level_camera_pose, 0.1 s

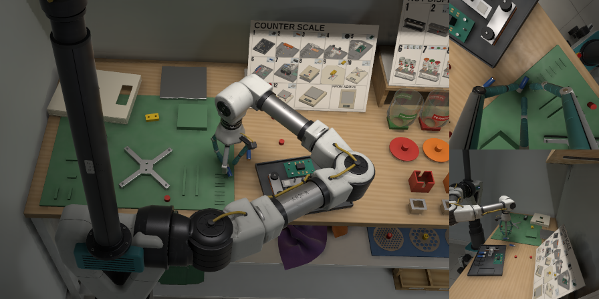R 70 1326 910, 0 100 0, -95 0 -31, 29, tips 0 -21 200, 18 10 199, -18 11 200. Base. Camera 2161, 4 81 59, 100 -5 0
R517831478500600500405500469029t500500500i500500500m500500500 B500500500

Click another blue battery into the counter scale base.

R517837478500600500405500469029t500500501i500500501
